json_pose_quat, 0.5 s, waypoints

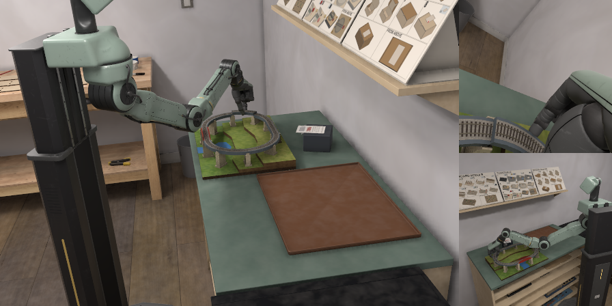R 328 767 102, 14 1 -99, 11 99 3, 14, tips 19 32 148, 21 75 150, 8 54 76, -13 52 68. Base. Camera 744 -1348 876, -21 88 -42, 98 20 -6
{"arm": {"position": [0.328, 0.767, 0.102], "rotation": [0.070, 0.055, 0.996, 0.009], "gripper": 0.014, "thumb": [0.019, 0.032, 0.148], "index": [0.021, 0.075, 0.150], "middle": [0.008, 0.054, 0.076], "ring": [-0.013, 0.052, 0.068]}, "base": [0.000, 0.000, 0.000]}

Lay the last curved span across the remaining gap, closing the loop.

{"arm": {"position": [0.328, 0.766, 0.092], "rotation": [0.070, 0.060, 0.996, 0.008], "thumb": [0.019, 0.031, 0.148], "index": [0.021, 0.077, 0.150], "middle": [0.008, 0.053, 0.076], "ring": [-0.013, 0.051, 0.068]}}
